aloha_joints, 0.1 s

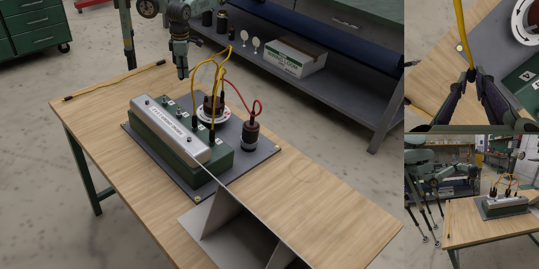R joints -69 105 80 111 -104 -93 60, 678 100 125, 5 4 -100, 97 -23 4, 18. Torso joints 619. Base. Camera 1867 -32 864, -73 13 -67, 17 99 1
[-1.208, 1.829, 1.396, 1.931, -1.810, -1.628, 1.051, 0.15, 0.619, 0.000, 0.000, 0.000]

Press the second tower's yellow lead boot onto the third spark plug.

[-1.079, 1.927, 1.387, 1.883, -1.770, -1.683, 1.113, 0.00, 0.619, 0.000, 0.000, 0.000]
